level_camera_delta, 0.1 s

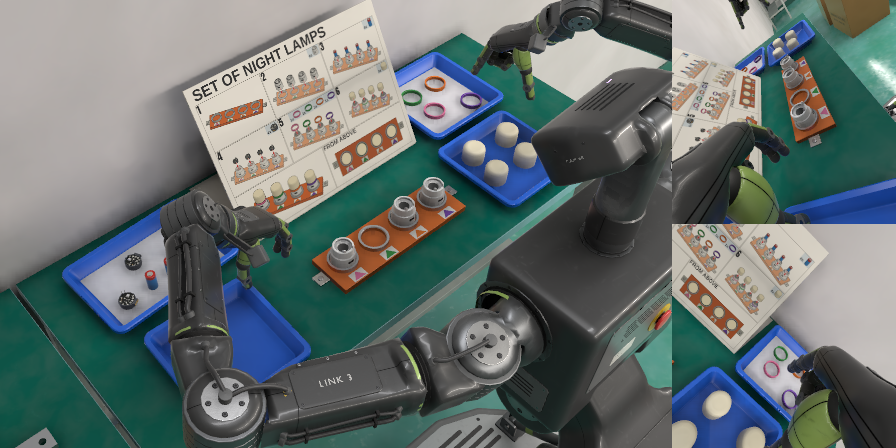R 312 935 1190, 0 100 0, -78 0 62, 72, tips 15 -12 123, 15 106 124, 6 43 74, -10 40 66, -21 39 60. L -110 996 803, 4 100 1, -61 3 -80, 67, tips 15 -6 125, 24 -88 126, 7 -88 125, -10 -41 66, -21 -39 60. Base. Camera 1106, 0 75 67, 100 0 0

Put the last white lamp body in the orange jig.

R500500500500500500499t500500500i500500500m500500500r500500500l500499500 L459500468499521502501t500500500i500500500m500500500r500500499l500500500 B500500500
